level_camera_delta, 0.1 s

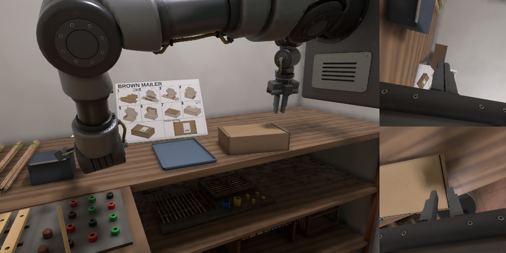R 359 210 976, -3 99 17, 98 0 18, 20. L -319 205 697, -54 14 83, -8 -99 12, 0. Base. Camera 362, -1 26 96, 100 4 0

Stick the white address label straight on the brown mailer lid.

R500500499 L548498540500502500500 B500500500
